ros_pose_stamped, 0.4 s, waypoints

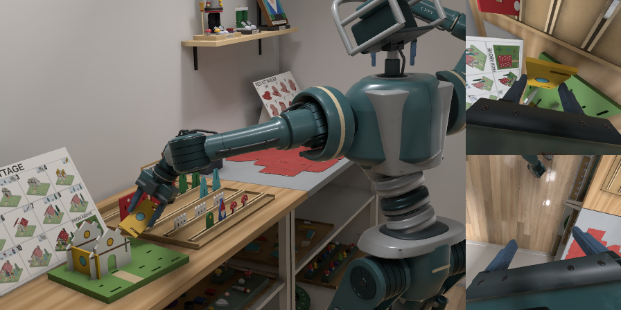R 361 -328 1257, 1 -1 -100, 58 82 0, 110. L 439 533 899, 24 46 -85, -76 -46 -47, 63. Base. Camera -1127 1137 1510, 84 -48 -26, -51 -86 -3
right_pose: {position: {x: 0.3613, y: -0.3279, z: 1.2574}, orientation: {x: 0.302, y: 0.953, z: -0.002, w: 0.003}}
right_gripper: {position: 0.1100}
left_pose: {position: {x: 0.4390, y: 0.5333, z: 0.8985}, orientation: {x: -0.854, y: 0.443, z: 0.000, w: 0.272}}
left_gripper: {position: 0.0629}
base: {forward: 0.0000, left: 0.0000, turn_left: 0.000}

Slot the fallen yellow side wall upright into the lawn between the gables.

right_pose: {position: {x: 0.3613, y: -0.3280, z: 1.2574}, orientation: {x: 0.302, y: 0.953, z: -0.002, w: 0.003}}
left_pose: {position: {x: 0.4637, y: 0.5141, z: 0.9073}, orientation: {x: -0.934, y: 0.258, z: -0.094, w: 0.230}}
left_gripper: {position: 0.0530}
base: {forward: 0.0001, left: 0.0001, turn_left: 0.000}
